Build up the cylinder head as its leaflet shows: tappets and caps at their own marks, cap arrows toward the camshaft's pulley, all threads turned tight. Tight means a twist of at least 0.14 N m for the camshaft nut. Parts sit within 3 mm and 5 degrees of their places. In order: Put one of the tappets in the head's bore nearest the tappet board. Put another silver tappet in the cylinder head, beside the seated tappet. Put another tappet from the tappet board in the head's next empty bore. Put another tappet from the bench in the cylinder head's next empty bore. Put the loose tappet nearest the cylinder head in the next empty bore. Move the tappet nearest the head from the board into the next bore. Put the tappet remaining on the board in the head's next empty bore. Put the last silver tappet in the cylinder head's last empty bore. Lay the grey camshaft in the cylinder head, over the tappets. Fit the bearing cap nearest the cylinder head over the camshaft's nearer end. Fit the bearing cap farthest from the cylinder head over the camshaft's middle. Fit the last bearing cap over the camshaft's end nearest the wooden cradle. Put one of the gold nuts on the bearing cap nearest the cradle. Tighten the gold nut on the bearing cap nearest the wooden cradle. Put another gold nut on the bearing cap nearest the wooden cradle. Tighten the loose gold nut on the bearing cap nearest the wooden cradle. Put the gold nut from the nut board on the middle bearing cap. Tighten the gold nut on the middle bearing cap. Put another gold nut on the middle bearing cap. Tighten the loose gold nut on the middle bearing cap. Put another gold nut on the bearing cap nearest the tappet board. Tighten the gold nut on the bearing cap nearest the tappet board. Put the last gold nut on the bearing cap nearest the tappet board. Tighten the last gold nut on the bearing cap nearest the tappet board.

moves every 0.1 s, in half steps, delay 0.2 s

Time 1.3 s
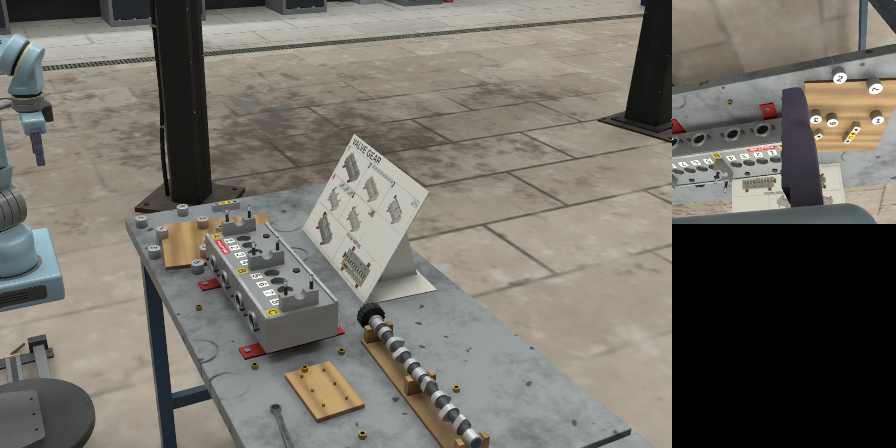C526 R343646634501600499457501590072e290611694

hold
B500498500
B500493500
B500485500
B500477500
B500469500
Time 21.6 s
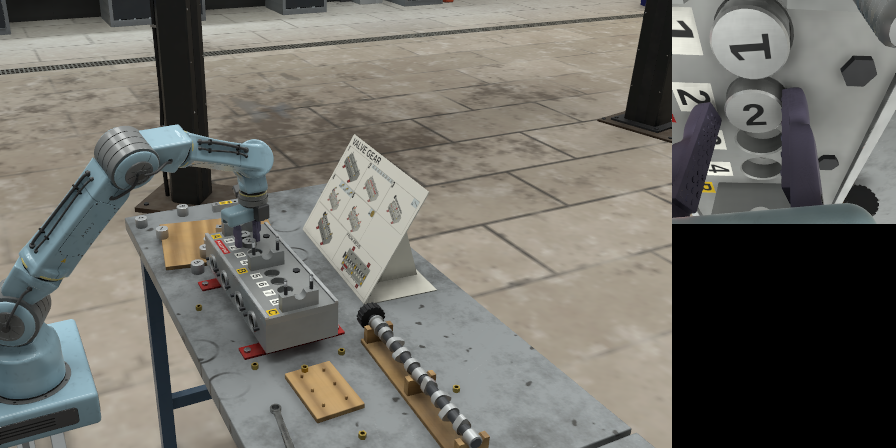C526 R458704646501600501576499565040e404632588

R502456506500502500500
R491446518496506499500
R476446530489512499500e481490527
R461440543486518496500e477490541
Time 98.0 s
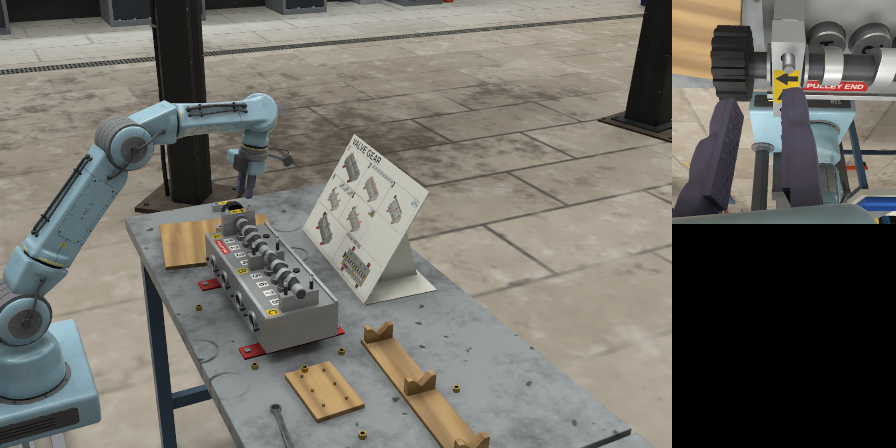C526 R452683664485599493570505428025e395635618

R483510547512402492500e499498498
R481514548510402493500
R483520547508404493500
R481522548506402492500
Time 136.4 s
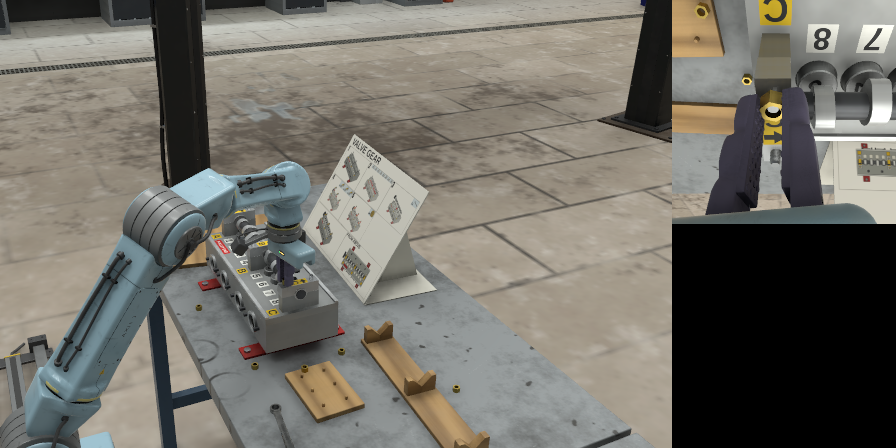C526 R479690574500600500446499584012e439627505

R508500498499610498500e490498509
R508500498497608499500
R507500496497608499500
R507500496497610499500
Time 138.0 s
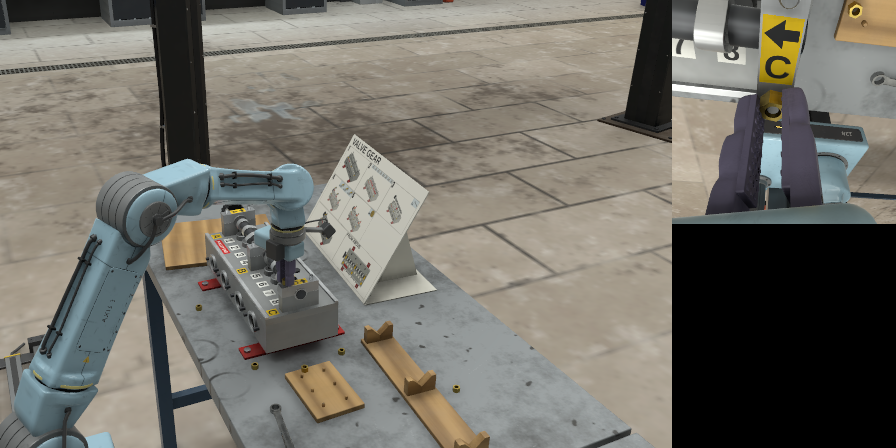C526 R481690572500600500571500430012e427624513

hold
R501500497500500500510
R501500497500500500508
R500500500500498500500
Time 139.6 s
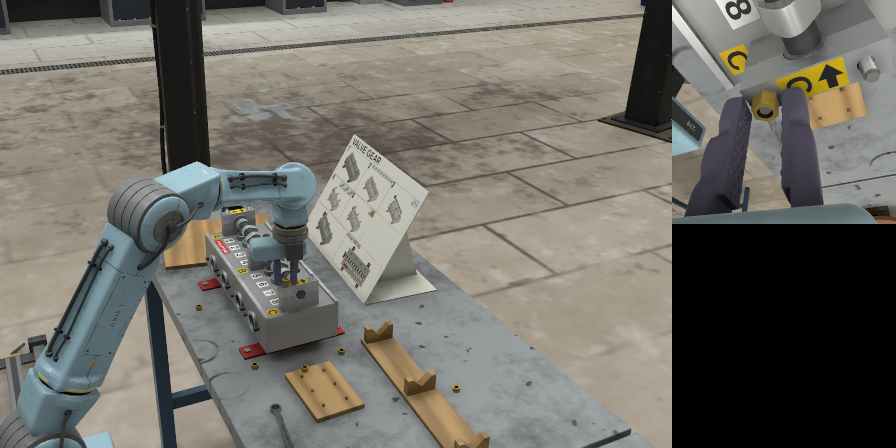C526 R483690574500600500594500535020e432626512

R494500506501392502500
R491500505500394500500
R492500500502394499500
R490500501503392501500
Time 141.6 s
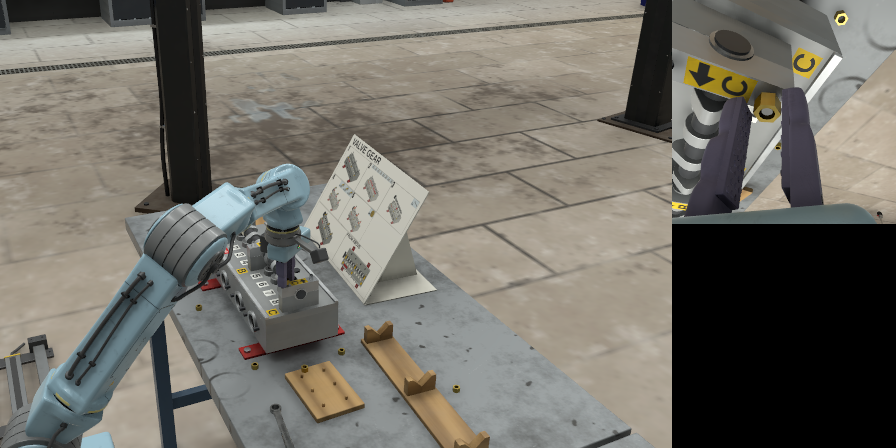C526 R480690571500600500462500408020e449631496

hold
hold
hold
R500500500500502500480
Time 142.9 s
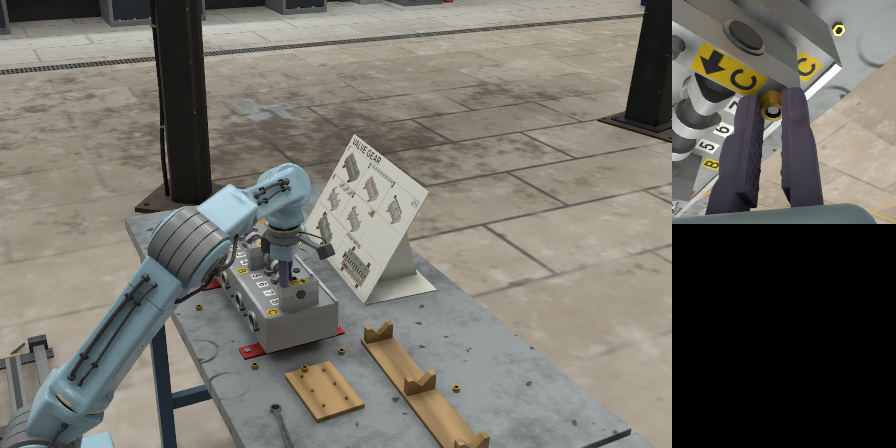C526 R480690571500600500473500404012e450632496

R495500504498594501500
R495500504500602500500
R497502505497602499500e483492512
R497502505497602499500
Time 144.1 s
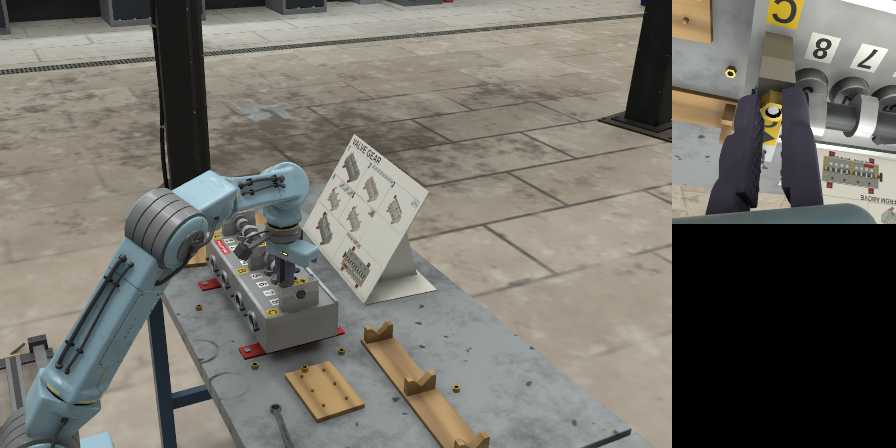C526 R479690574500600500429500570012e440628504

R508502500499610498500
R508502500499606498500
R508502498498608501500e492498509
R507502496498608501500e492498509
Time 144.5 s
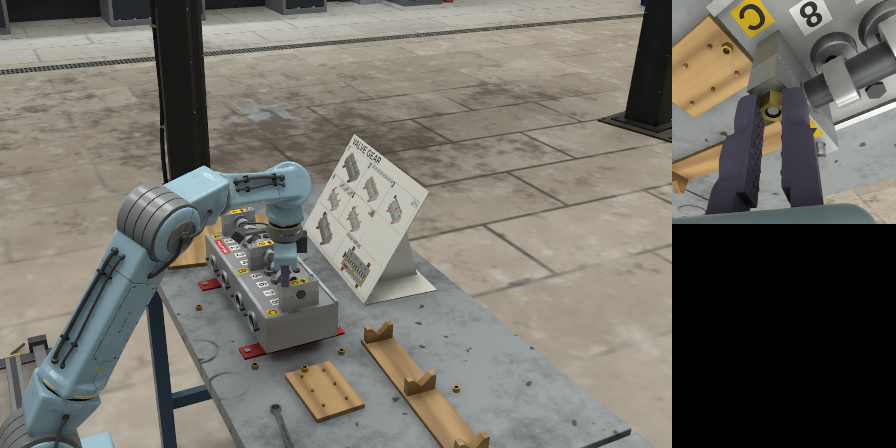C526 R480690575500600500503500600012e436627507

R507502496497608499500e488498510
R505502494497610499500
R504500492500608500500
R504500492499610498500
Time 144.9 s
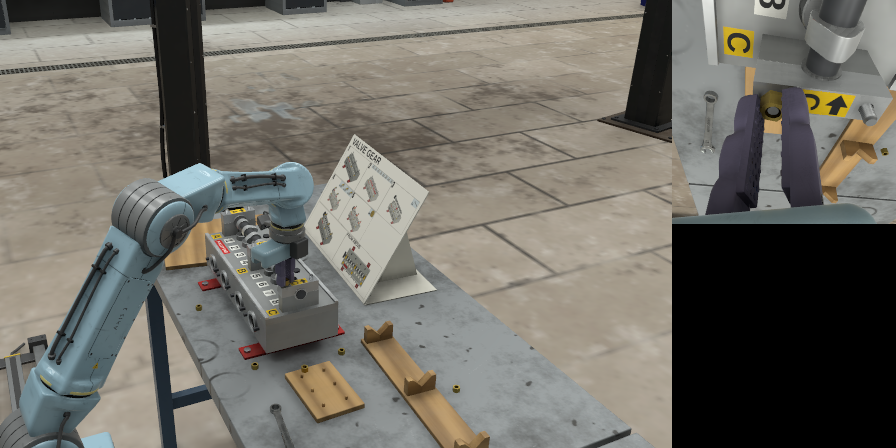C526 R481690574500600500575500566012e434626510

R501500491497610499500
R500500492497608499500
R500500492499604498500
R498500494499584498500
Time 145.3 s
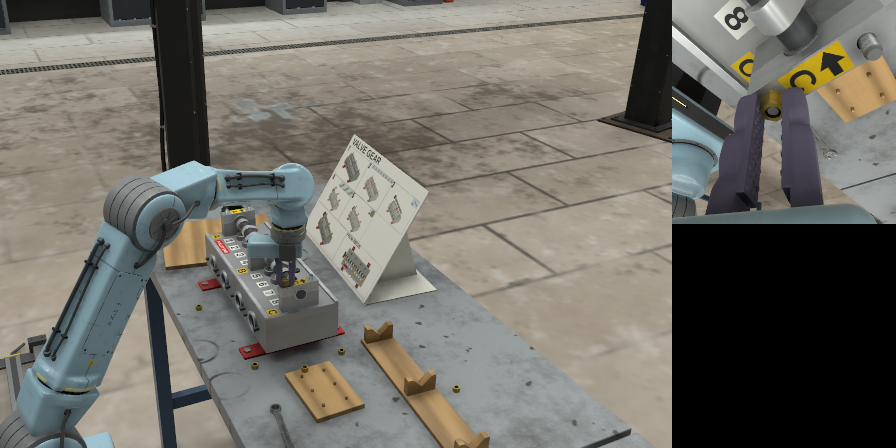C526 R482690573500600500600500490012e430625512

R498500494500558500500e496498499
R499500496500532500500
hold
hold
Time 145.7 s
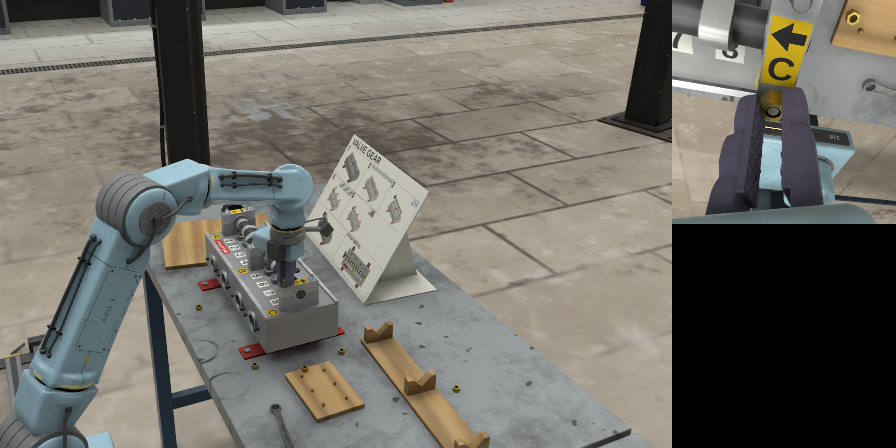C526 R481690572500600500575500434012e427624513

R499500498498500501510
R499500498498500501508
R500500500
hold
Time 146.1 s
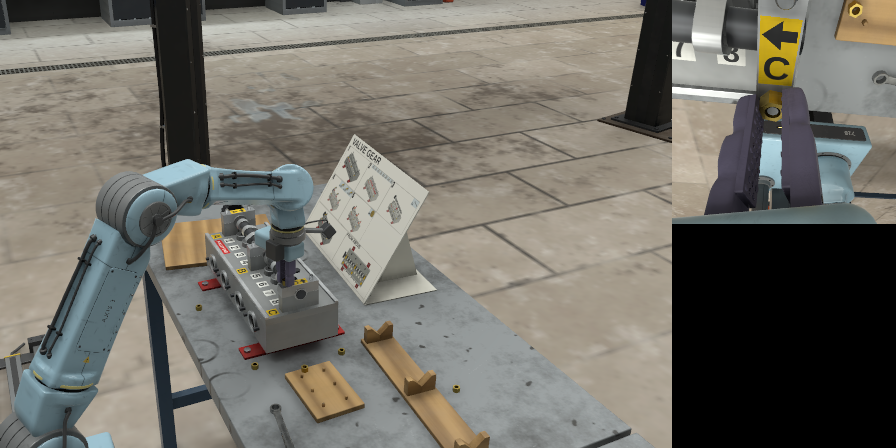C526 R481690572500600500571500429016e427625513

hold
R502500499500486500500
R506500498502468499500
R508500500502442499500
R506500505500416500500
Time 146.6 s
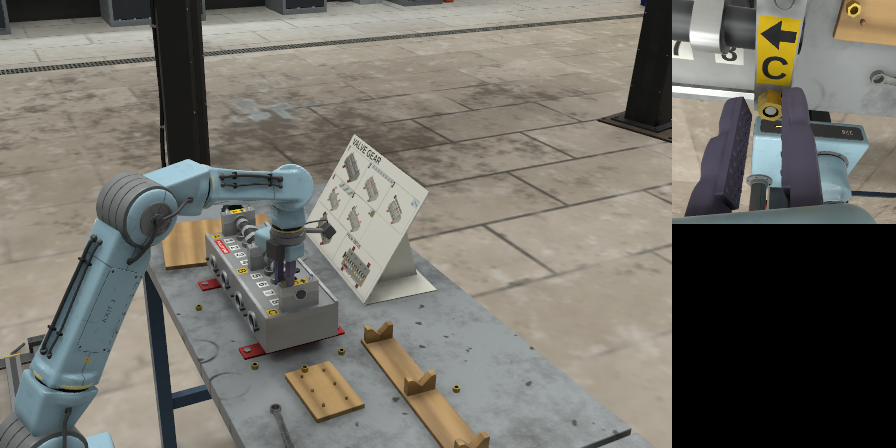C526 R482690572500600500573500432020e428625513

R502502508500400500500
R501502510501394502500
R500500508501394502500
R499500509500392500500
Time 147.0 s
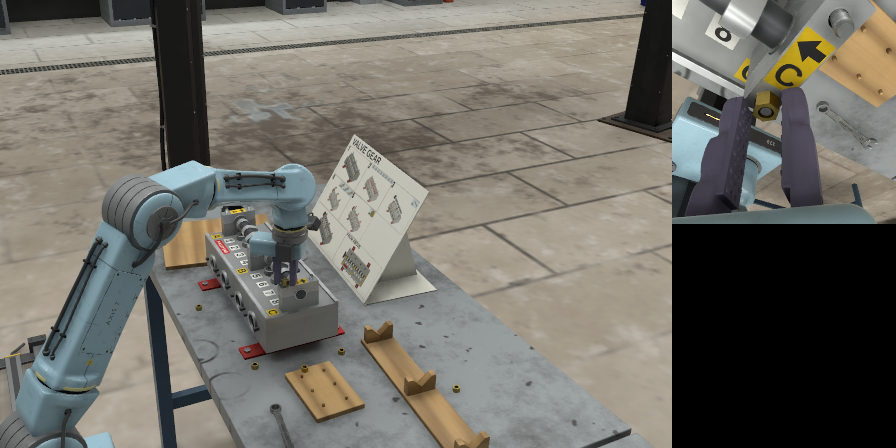C526 R483690573500600500599500484020e430625512

R496500508500390500500e519506488
R494500508501392502500
R494500506501392502500
R491500505500392500500
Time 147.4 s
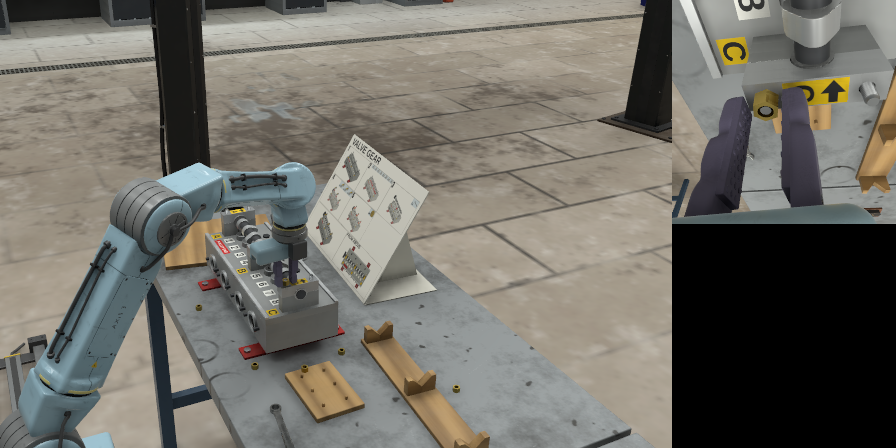C526 R482690574500600500579500561020e434626510

R490500503500392500500
R492500500501392502500
R491500499501390502500e516502483
R491500497502392499500e517502480
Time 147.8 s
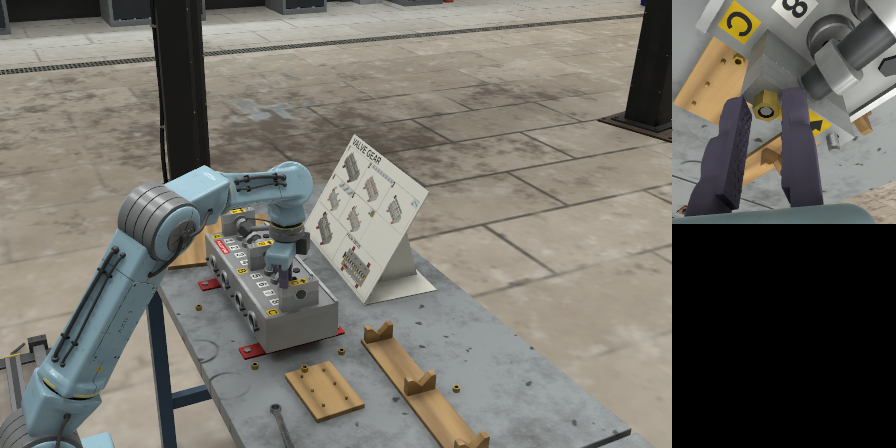C526 R481690575500600500510500599020e437627508

R490500495502392499500
R492500494500392500500
R496500493501394502500
R497500490501396502500
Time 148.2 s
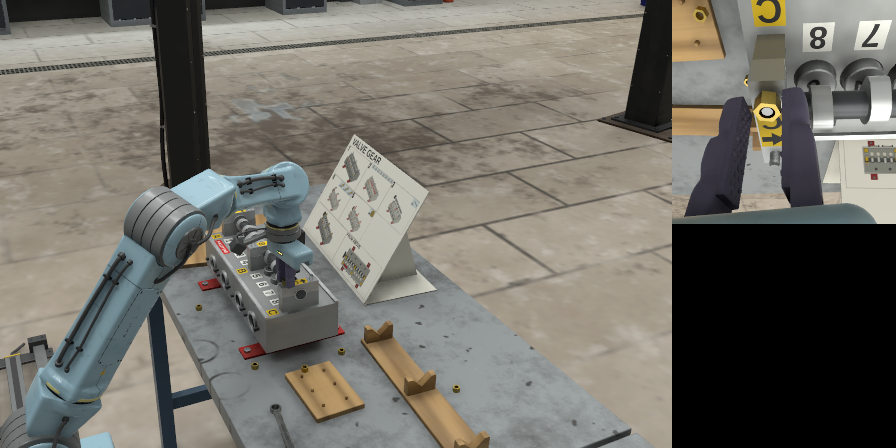C526 R479690575500600500434500575020e440628504

R497500490500396500500
R498500492502398499500e519506480
R502500493503398501500
R505500490501398502500
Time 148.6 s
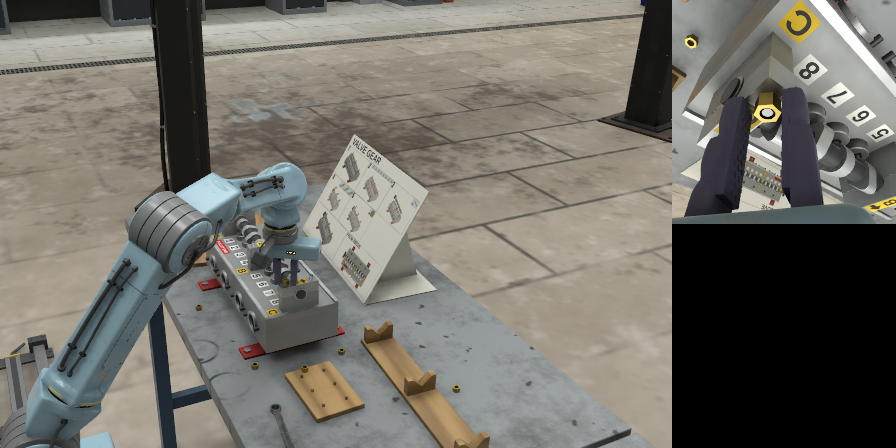C526 R478690573500600500400500504020e442628501

R504500492500398500500
R506500494502396499500
R507500496503404501500
R506500500501428502500
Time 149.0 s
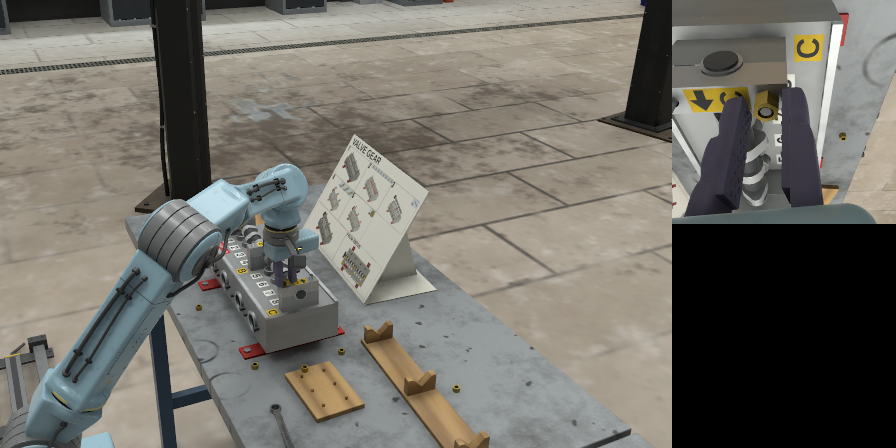C526 R478690571500600500426500433020e447630497

R505500503500454500500e516510499
R503502503500478500500
hold
hold
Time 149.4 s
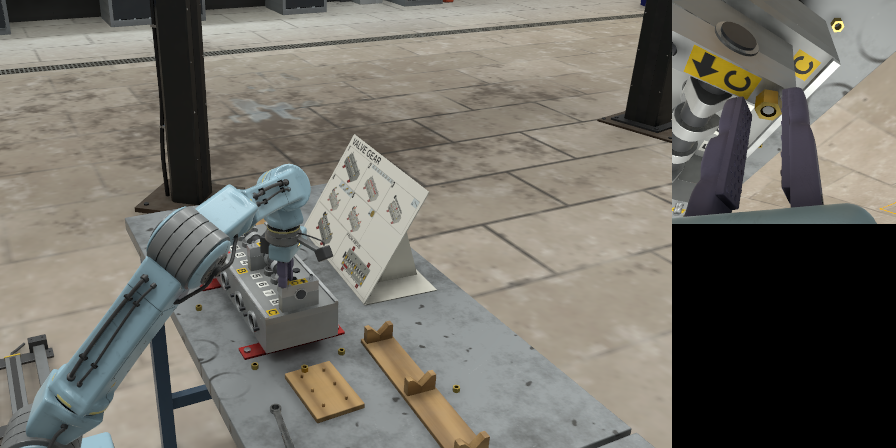C526 R480690571500600500472500404020e450632496

R500498500500502500480
hold
hold
hold
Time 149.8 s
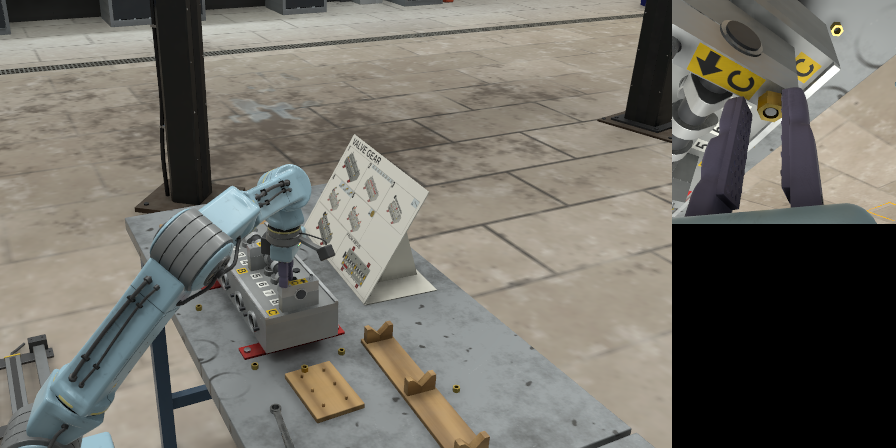C526 R480690571500600500475500403018e451632496

hold
R497500499500512500500
R496500501500530500500
R496500501498558501500
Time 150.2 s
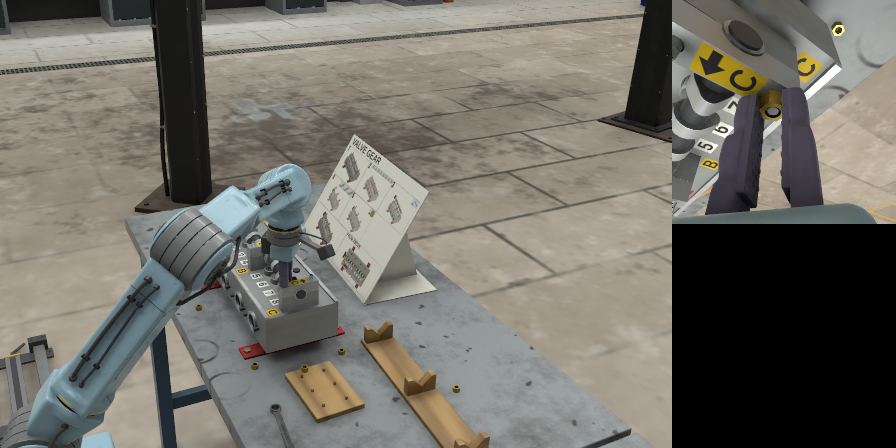C526 R480690571500600500474500403012e451633496

R495500504498586501500
R495500504497600499500e483490512
R495500506497604499500
R497500505497602499500
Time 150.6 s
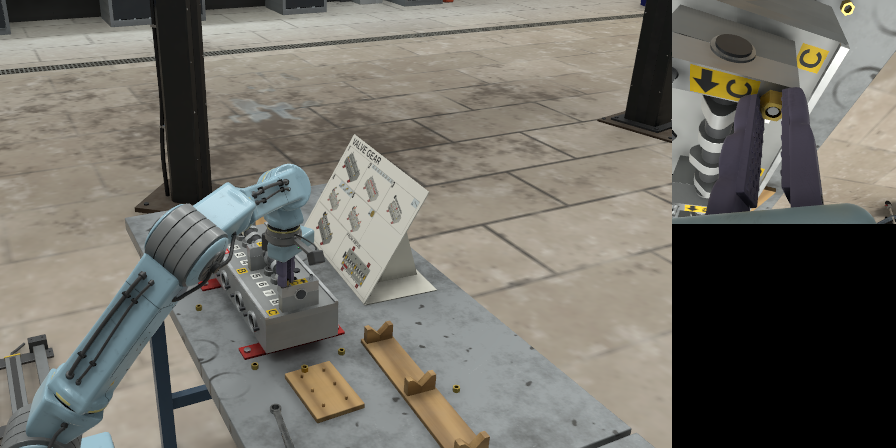C526 R479690572500600500438500422012e448631497

R497500505498604501500
R500500506500602500500
R500500506499604498500e486496515
R502500506497602499500
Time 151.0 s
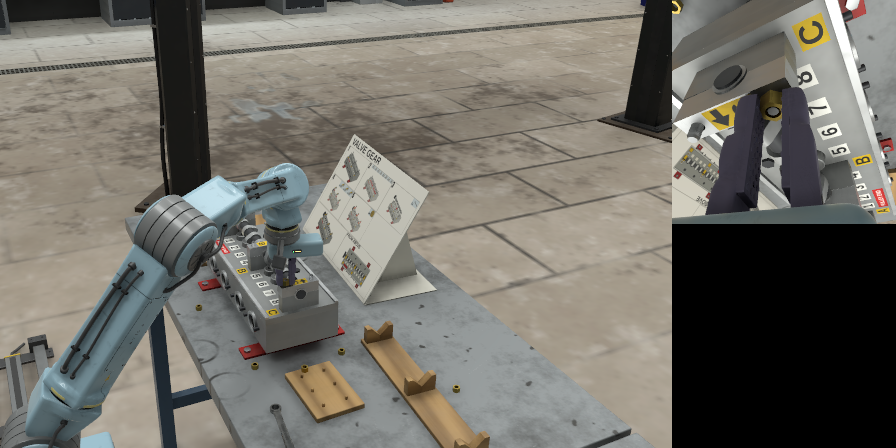C526 R479690573500600500401500488012e444629500

R504500505498604501500
R504500505498604501500
R505500503500604500500
R505500503499606498500
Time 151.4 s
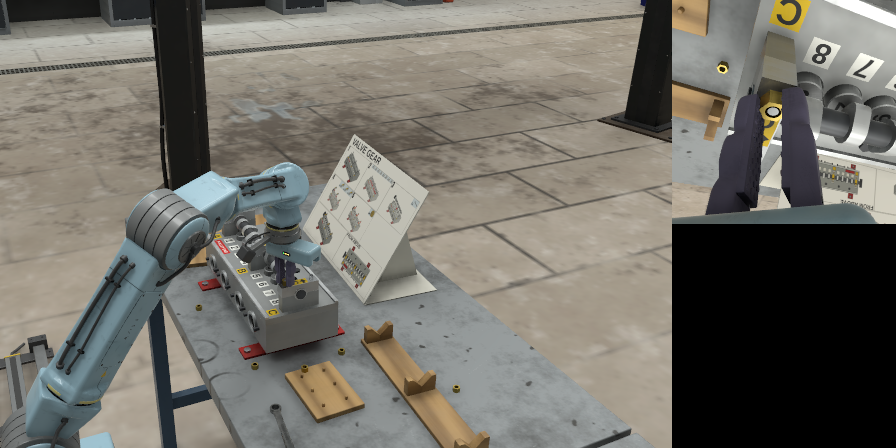C526 R479690574500600500422500562012e441628503

R507502502497610499500e491498513
R506502500498608501500
R506500498500608500500
R508500498499610498500
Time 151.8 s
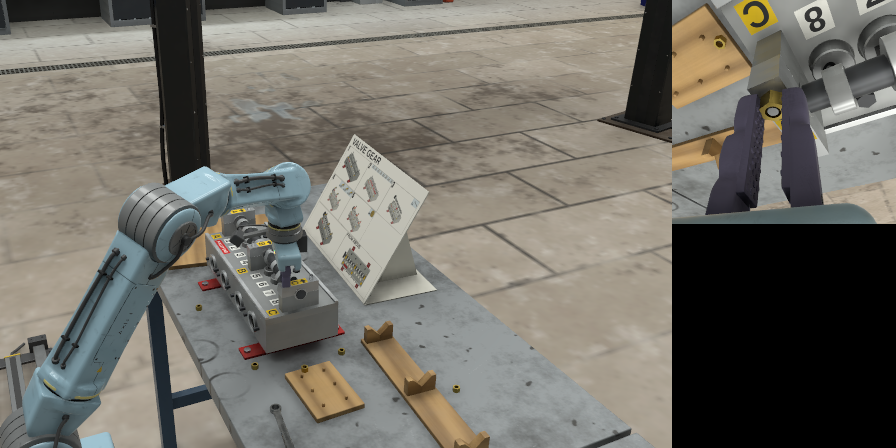C526 R480690575500600500491500600012e437627507

R505502496497610499500
R505500494498610501500
R505500494500608500500
R502500493499608498500e489498505
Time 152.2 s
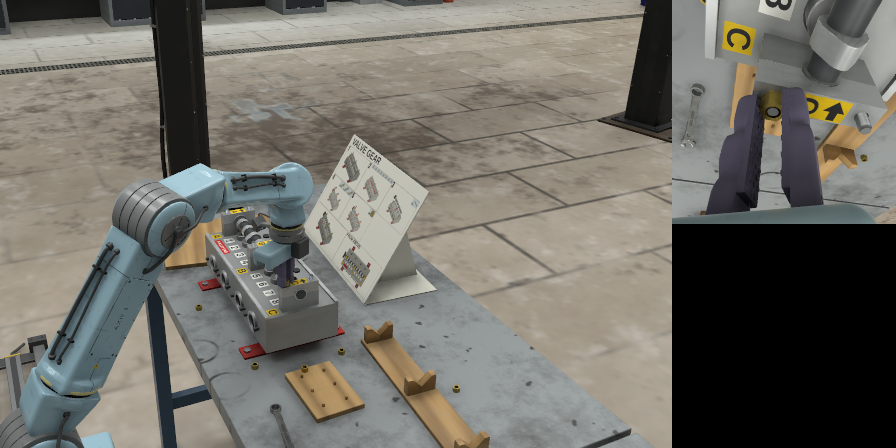C526 R481690574500600500567500575012e434626510

R502500493497606499500
R500500494499606498500
R500500494499604498500
R498500494500598500500
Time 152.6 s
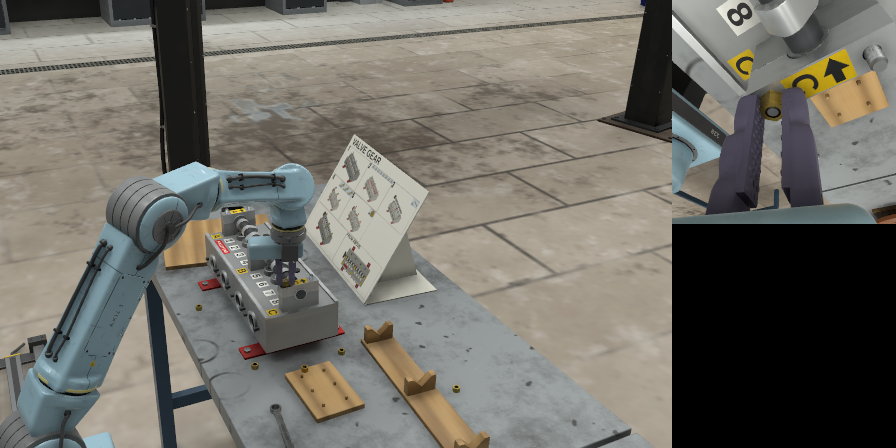C526 R482690573500600500600500502012e431626511

R498500494500576500500
R499500496497550499500
R499500498497524499500
hold
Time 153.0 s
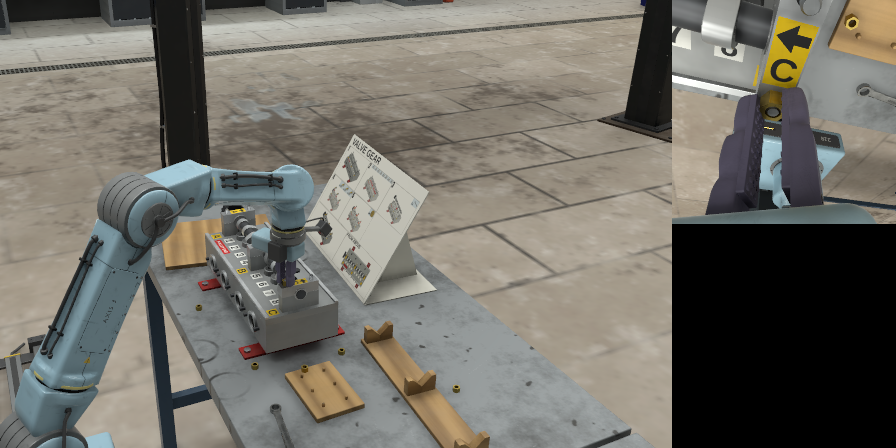C526 R481691572500600501578501438012e428625513

R499500498500500500500
hold
hold
R499500498500500500510
R499500498500500500508
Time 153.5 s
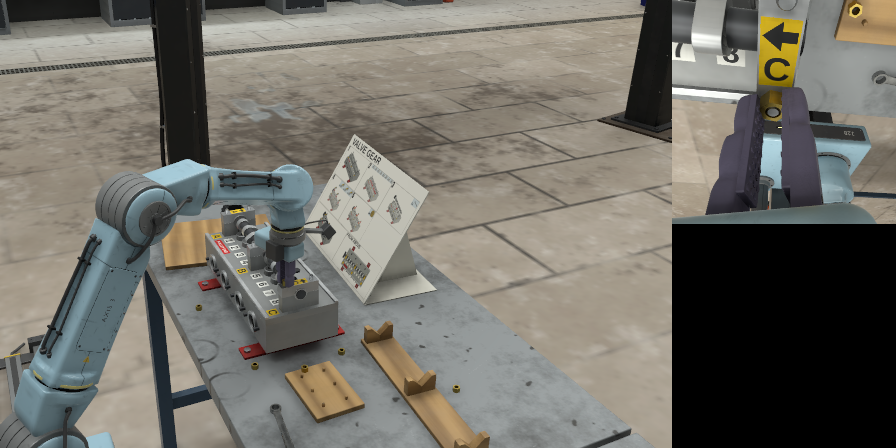C526 R481691572500600500571500430012e427624514

R500500500
hold
R500500500500496500500
R504500499500480500500
R508500498500460500500
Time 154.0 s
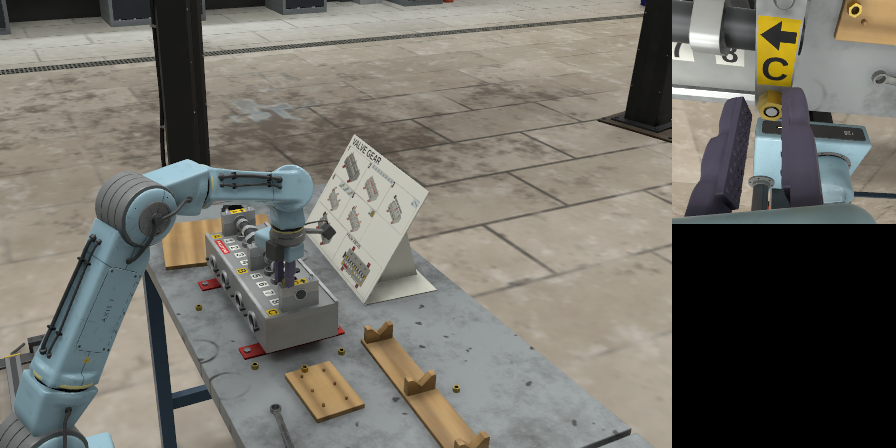C526 R481691572500600500571500429020e427624514

R507500502500430500500
R504500507501408502500
R503502510501396502500e524506490
R501502510500392500500e524506488
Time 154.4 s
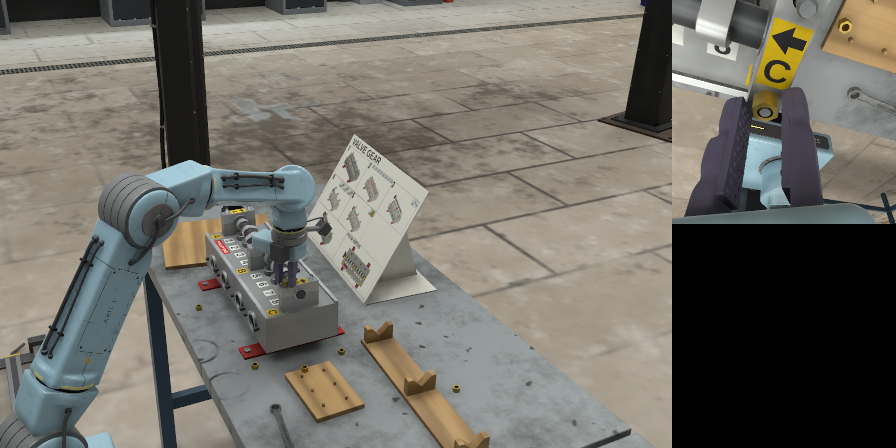C526 R482690572500600500589500454020e429625513

R499500509500392500500
R497500509501392502500
R496500508501390502500
R494500506501392502500
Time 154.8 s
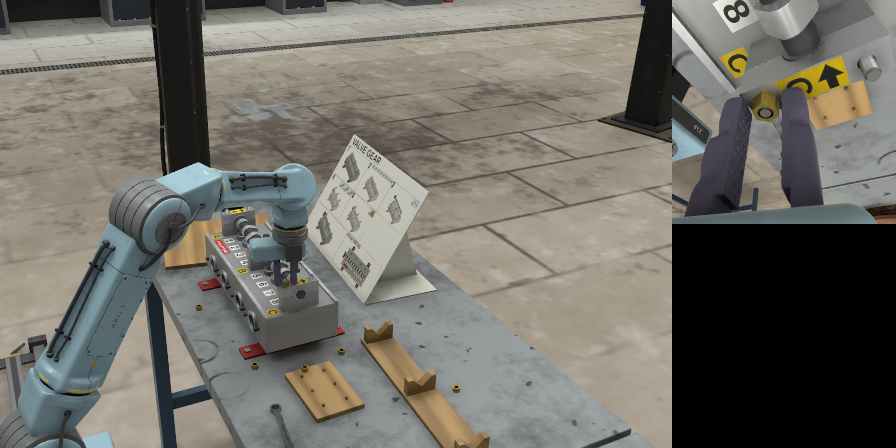C526 R483691574501600500595500531020e433626511

R491500505501392502500
R491500505500392500500
R490500503502392499500
R490500501503392501500e517504482
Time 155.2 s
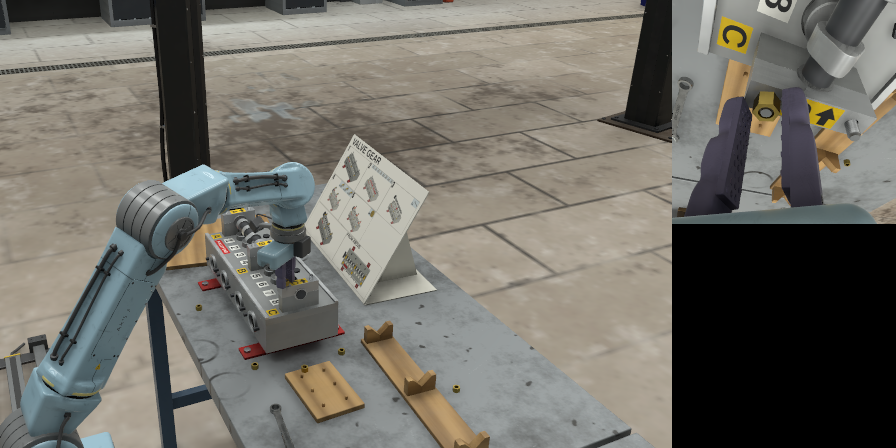C526 R481691575500600500541500591020e436627509

R491500497501392502500e519504481
R492500494500390500500
R492500494500390500500
R494500494500392500500
